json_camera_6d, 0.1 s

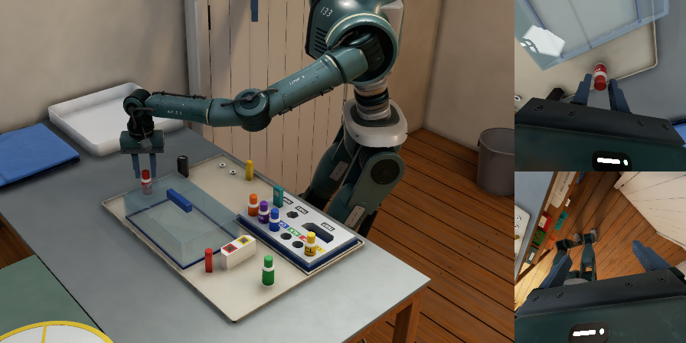R -10 -516 2038, 0 85 53, -3 -53 85, 110. L -304 4 1715, -1 85 53, -100 3 -7, 32. Base. Camera 985, 0 -85 -53
{"right": {"position": [-0.010, -0.516, 2.038], "rotation": [-1.000, 0.011, -0.025, -0.027, -0.526, 0.850], "gripper": 0.110}, "left": {"position": [-0.304, 0.004, 1.715], "rotation": [0.075, 0.524, -0.848, -0.997, 0.035, -0.066], "gripper": 0.032}, "base": [0.000, 0.000, 0.000]}

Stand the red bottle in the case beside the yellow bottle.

{"right": {"position": [-0.010, -0.516, 2.038], "rotation": [-1.000, 0.011, -0.025, -0.027, -0.526, 0.850], "gripper": 0.110}, "left": {"position": [-0.304, 0.004, 1.715], "rotation": [0.075, 0.524, -0.848, -0.997, 0.035, -0.067], "gripper": 0.000}, "base": [0.000, 0.000, 0.000]}
